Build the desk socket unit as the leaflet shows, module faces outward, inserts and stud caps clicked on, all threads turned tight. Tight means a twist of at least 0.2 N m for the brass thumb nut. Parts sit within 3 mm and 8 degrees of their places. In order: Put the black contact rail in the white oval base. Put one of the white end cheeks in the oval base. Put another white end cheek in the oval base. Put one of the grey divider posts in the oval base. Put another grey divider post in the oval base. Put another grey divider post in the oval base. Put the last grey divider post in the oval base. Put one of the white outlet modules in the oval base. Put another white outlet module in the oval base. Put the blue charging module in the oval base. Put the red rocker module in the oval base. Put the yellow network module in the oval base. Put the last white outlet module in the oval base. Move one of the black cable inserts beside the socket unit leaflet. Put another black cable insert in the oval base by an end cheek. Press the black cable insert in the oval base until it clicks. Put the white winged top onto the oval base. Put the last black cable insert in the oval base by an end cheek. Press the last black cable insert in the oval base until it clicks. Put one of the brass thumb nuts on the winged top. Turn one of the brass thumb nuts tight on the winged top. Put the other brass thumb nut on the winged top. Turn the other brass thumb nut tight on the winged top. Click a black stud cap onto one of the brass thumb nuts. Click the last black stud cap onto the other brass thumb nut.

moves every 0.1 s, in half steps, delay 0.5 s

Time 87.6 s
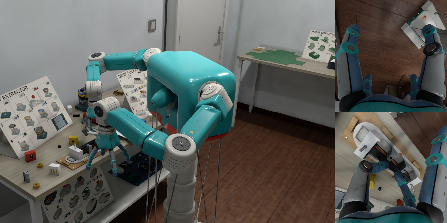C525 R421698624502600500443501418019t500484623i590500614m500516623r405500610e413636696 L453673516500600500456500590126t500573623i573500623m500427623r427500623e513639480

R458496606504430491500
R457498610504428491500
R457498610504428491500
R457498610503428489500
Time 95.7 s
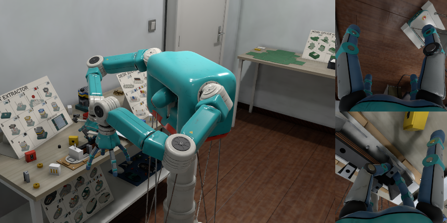C525 R413715630483597514558498582007t500490623i584500618m500510623r418500619e412640691 L453673516500600500456500590126t500573623i573500623m500427623r427500623e513639480

Rr500500501
Ri506500496m500503500r493500495
Ri509500494r490500493
Rr492500494
R501496502
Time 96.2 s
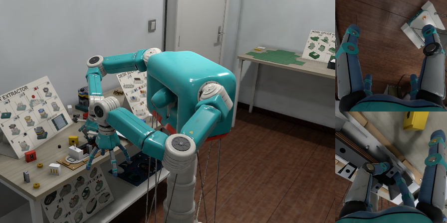C525 R413715630483597514558498582012t500487623i584500618m500512623r418500619e412640691 L453673516500600500456500590126t500573623i573500623m500427623r427500623e513639480

R501488502i505500495r493500494
R502476499
R502456499i506500495
R500442500i504500496
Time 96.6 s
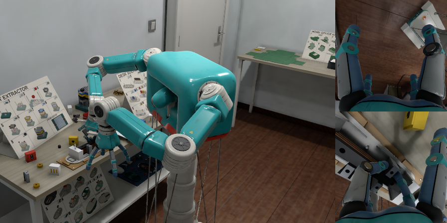C525 R413715630483597514558498582018t500484623i589500615m500516623r414500617e412640691 L453673516500600500456500590126t500573623i573500623m500427623r427500623e513639480

R502438501i502500498
R501440502i503500497r499500499
R502462501i502500498
Ri502500498
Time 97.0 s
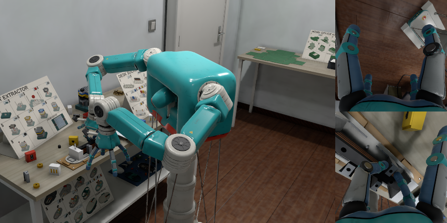C525 R413712630483598514558498582019t500484623i592500612m500516623r406500611e412639691 L453673516500600500456500590126t500573623i573500623m500427623r427500623e513639480

R500496500i502500498
Ri502500498
Ri502500498 E501500
R502498501 E514500
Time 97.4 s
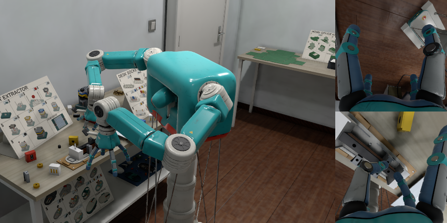C525 R413700630483598514558499582019t500484623i593500612m500516623r404500609e411632693 L453673516500600500456500590126t500573623i573500623m500427623r427500623e513639480

Ri502500498 E539499
E571498
E603496
Ri504500497 E629495
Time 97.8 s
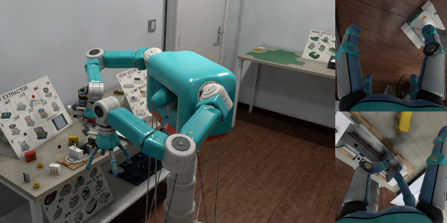C525 R413698630483598514558498582019t500484623i592500612m500516623r404500608e411631693 L453673516500600500456500590126t500573623i573500623m500427623r427500623e513639480

E646494
E655494
Ri503500497 E654495
Ri503500497 E643495
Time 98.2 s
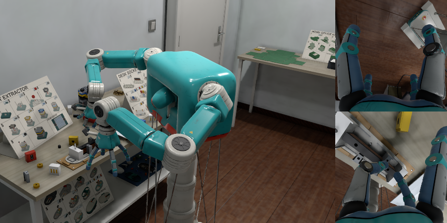C525 R413699630483597514558498582019t500484623i590500614m500516623r404500608e411631693 L453673516500600500456500590126t500573623i573500623m500427623r427500623e513639480

Ri503500497 E622496
E594497
E560498
hold
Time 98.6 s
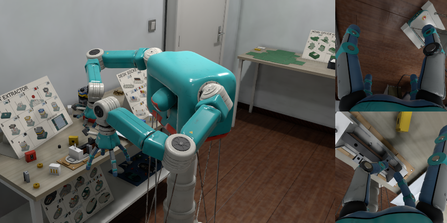C525 R413699630483597514558498582019t500484623i593500611m500516623r404500608e411631693 L453673516500600500456500590126t500573623i573500623m500427623r427500623e513639480

hold
hold
hold
hold
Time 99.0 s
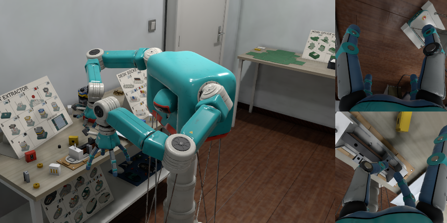C525 R413699630483597514558498582019t500484623i593500611m500516623r404500608e411631693 L453673516500600500456500590126t500573623i573500623m500427623r427500623e513639480

hold
R504474503497506499500
R505446506494512496500
R507416510491518495500
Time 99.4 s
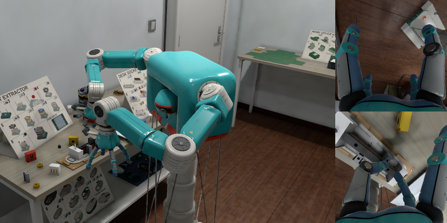C525 R413699630483597514558498582019t500484623i593500611m500516623r404500608e411631693 L453673516500600500456500590126t500573623i573500623m500427623r427500623e513639480

R508398512490522494500
R508390512492526493500
R508388512492526493500
R509388514492526493500
R509390514489526492500
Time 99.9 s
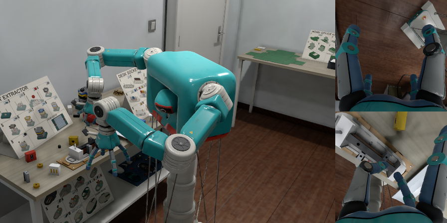C525 R414691631485598512563500578019t500484623i593500611m500516623r404500608e411628695 L453673516500600500456500590126t500573623i573500623m500427623r427500623e513639480

R509390514491526491500
R508392512492524493500e519448520
R509412509495520494500
R506434508496516495500
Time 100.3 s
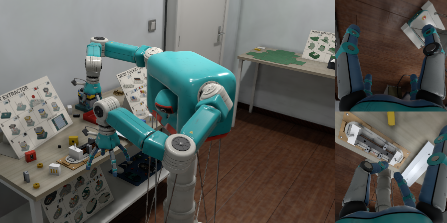C525 R415668633492599507576502565019t500484623i593500611m500516623r404500608e413616701 L453673516500600500456500590126t500573623i573500623m500427623r427500623e513639480

R503464505
R501488502499502498500
R502498499
hold
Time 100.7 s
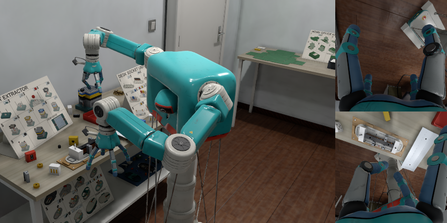C525 R417645636498600501587501550019t500484623i593500611m500516623r404500608e417605706 L453673516500600500456500590126t500573623i573500623m500427623r427500623e513639480

hold
B500500497
B499500491
B497500483
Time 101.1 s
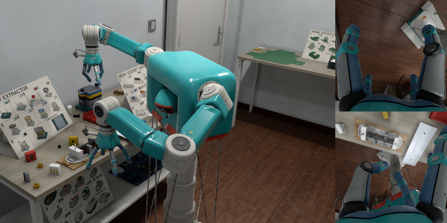C525 R418638636500600500589500545019t500484623i593500611m500516623r404500608e419601707 L453673516500600500456500590126t500573623i573500623m500427623r427500623e513639480

B496500476
R505496504 B496499470
B495498464
B494497458
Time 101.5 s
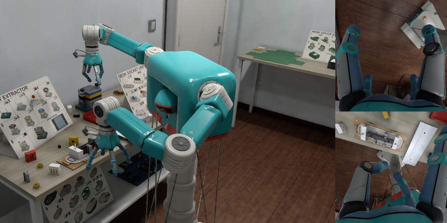C525 R418639636500600500589500545019t500484623i593500611m500516623r404500608e419601707 L453673516500600500456500590126t500573623i573500623m500427623r427500623e513639480

R501498502 L498498501 B493496451
B492495445
B492493438
B491492430
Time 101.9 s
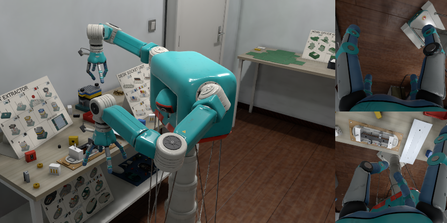C525 R422638644500600500592500538019t500484623i593500611m500516623r404500608e426601714 L448673522500600500463500593126t500573623i573500623m500427623r427500623e506639481

L500498503 B490490423
R501498502 B490488416
R503498503 B490487411
B489485407
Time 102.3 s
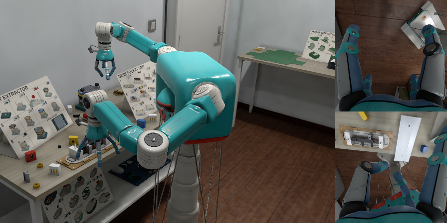C525 R430638658500600500597500526019t500484623i593500611m500516623r404500608e442601725 L440673532500600500475500597126t500573623i573500623m500427623r427500623e493639484

L500498500 B488483403
B488480401
R500498500500502500500 L500498500 B488478396
B487476393
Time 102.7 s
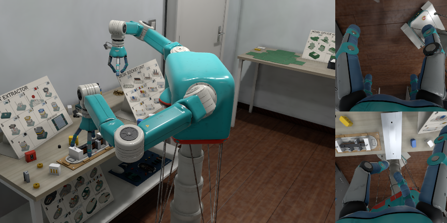C525 R444639675500600500600500508019t500484623i593500611m500516623r404500608e468601738 L430673550500600500493500600126t500573623i573500623m500427623r427500623e474639492

R502498501 B487473395
B487471394
L502498501 B486468392
B486465396
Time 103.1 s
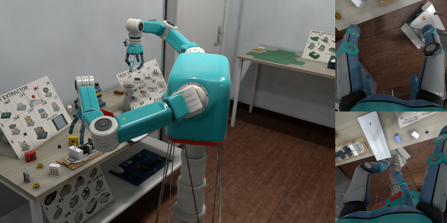C525 R463639691500600500599500485019t500484623i593500611m500516623r404500608e501601747 L422673573500600500516500599126t500573623i573500623m500427623r427500623e453639506

B486463395
R502496500 B487460397
B487457405
B487454411
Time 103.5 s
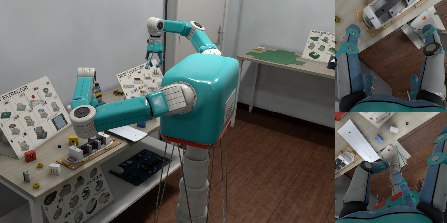C525 R489639704500600500592500460019t500484623i593500611m500516623r404500608e539601749 L419673600500600500540500592126t500573623i573500623m500427623r427500623e432639528

B487452409
B488450408
B490448410
B493446414
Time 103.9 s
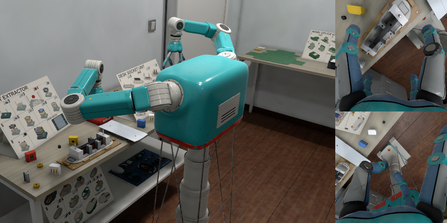C525 R515638711500600500579500439019t500484623i593500611m500516623r404500608e575601742 L422673627500600500561500579126t500573623i573500623m500427623r427500623e416639554

B496444419
R498498500 B498443425
B500441436
B502439454
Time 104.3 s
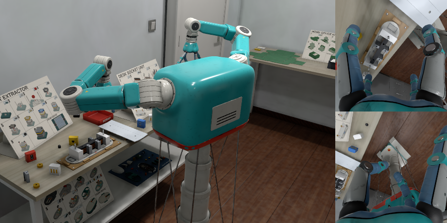C525 R536638710500600500567500425019t500484623i593500611m500516623r404500608e601601729 L429673644500600500574500567126t500573623i573500623m500427623r427500623e410639575

R500498500 L499498498 B504437479
R496498500500498500500 L496498497 B504435501
B502435503
L501496493 B501435495
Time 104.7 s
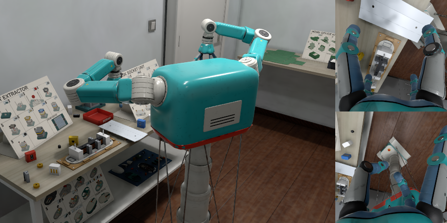C525 R556638707500600500551500414019t500484623i593500611m500516623r404500608e624601713 L439673663500600500586500551126t500573623i573500623m500427623r427500623e408639597

R505496496
hold
hold
hold
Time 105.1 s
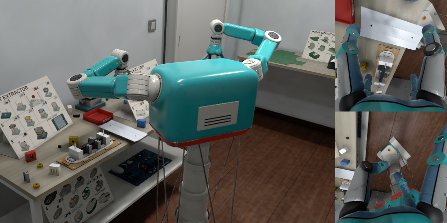C525 R563639707500600500545500411019t500484623i593500611m500516623r404500608e635601704 L443673671500600500589500545126t500573623i573500623m500427623r427500623e407639613

R497496495
hold
hold
hold
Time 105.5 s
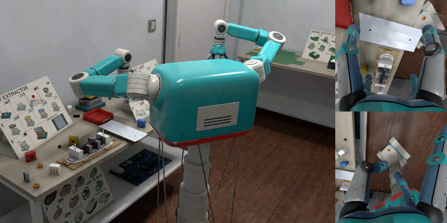C525 R569639705500600500540500408019t500484623i593500611m500516623r404500608e639601700 L447673676500600500592500540126t500573623i573500623m500427623r427500623e408639617

hold
hold
L499498498i501500500r499500500 B499500503
L500496496i506500497r494500497
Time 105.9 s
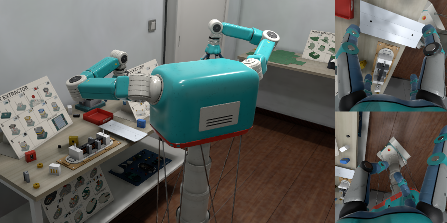C525 R563639706500600500546500411019t500484623i593500611m500516623r404500608e633601706 L443673670500600500589500545126t500573623i573500623m500427623r427500623e407639609

L508494498i512500494r488500494
R496498497500498500500 L495496491i515500491r485500491
L492502498500498500500i514500491r486500491
R498498501 L499498498i512500491r489500492
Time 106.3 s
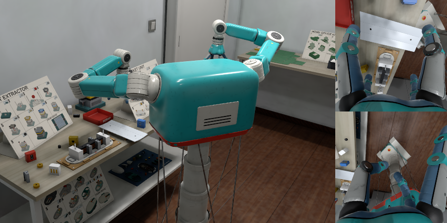C525 R566639707500600500542500409019t500484623i593500611m500516623r404500608e638601702 L445673674500600500591500542126t500573623i573500623m500427623r427500623e408639616

R510494493 L508494498r492500494
R510494493 L507496501500502500500i506500496r494500495
R502498499500502500500
L492500497t500493500m500507500
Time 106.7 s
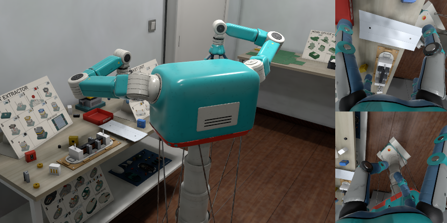C525 R566639706500600500542500409019t500484623i593500611m500516623r404500608e638601701 L445673674500600500591500541126t500573623i585500617m500427623r415500617e408639615

L476502484t500488500m500512500e482482474
L454506468500498500500t500489500m500511500e468466447
R503496496 L423510452500494500500t500491500m500511500e458456420
L403516440500494500500t500494500m500511500
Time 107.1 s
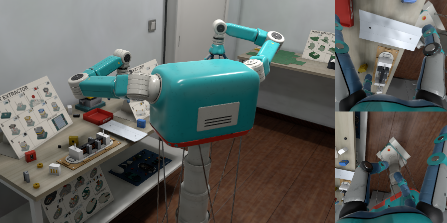C525 R567638705500600500542500409019t500484623i593500611m500516623r404500608e638601702 L446673674500600500591500541126t500573623i595500609m500427623r405500609e408639616

L396518435502494499500t500495500m500511500
L395516433502494499500t500495500m500511500
L392518432500492500500t500494500m500511500
L393518434498492501500t500493500m500511500
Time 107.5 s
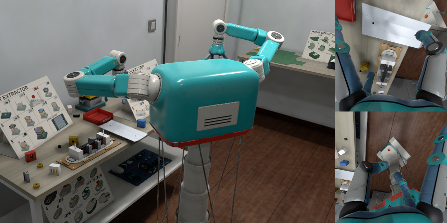C525 R567638706500600500542500409019t500484623i593500611m500516623r404500608e638601702 L439675670500600500591500542109t500561623i596500609m500439624r404500608e404635610

L394518436498494501500t500492500m500511500
L395518433500494500500t500492500m500512500
L398518427500494500500t500492500m500505500
L406520416501494502500t500491500m500506500
